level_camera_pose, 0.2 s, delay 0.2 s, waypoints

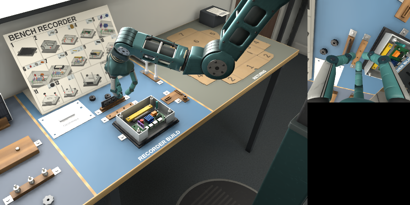R -111 608 770, 1 100 0, 58 -1 -82, 19, tips 0 -18 152, 16 9 153, -15 9 153. Base. Camera 1486, 0 65 76, 100 -1 0
R472652443501600500558499418019t500500500i500500500m500500500 B500500500

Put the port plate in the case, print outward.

R463656445500600500567500426019
